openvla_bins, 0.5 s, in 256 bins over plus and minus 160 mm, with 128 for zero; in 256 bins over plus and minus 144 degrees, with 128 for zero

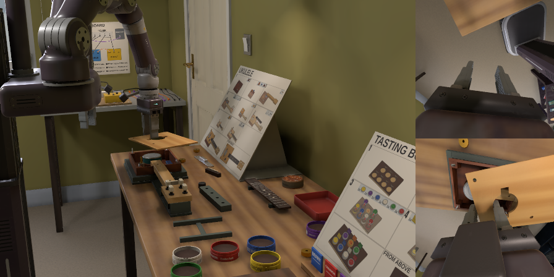R -195 -17 1807, 3 97 23, 56 18 -81, 39. L -449 -56 1990, 3 97 24, -28 24 -93, 50. Base. Camera 549, -3 -97 -24

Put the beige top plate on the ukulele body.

119 148 188 128 142 131 80 128 128 128 128 128 128 137 128 128 128
